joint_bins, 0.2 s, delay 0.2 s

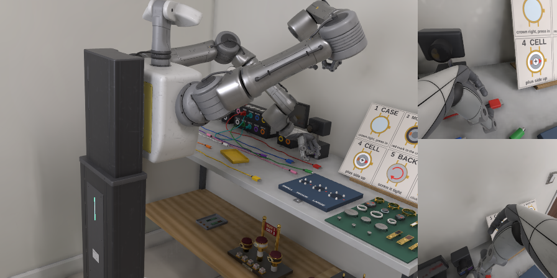R joints 120 73 -90 106 -102 72 -62, 645 -178 396, 41 41 -81, 71 -70 0, 22, tips 15 24 122, 17 77 124, 7 47 80, -11 44 71. L joints 107 16 -118 78 -134 22 -37, 672 -171 30, -1 -58 -82, -100 1 0, 17, tips 16 -27 122, 18 -74 123, 7 -47 80, -11 -44 71. Torso joints 635. Base. Camera -720 -1198 655, 60 73 -32, 78 -62 6

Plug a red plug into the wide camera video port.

128 128 128 128 128 128 128 55 128 128 128 128 128 128 128 128 128 128 128 128 123 125 129 124 125 128 127 41 128 128 128 128 128 128 128 128 128 128 128 128 128 128 128 128
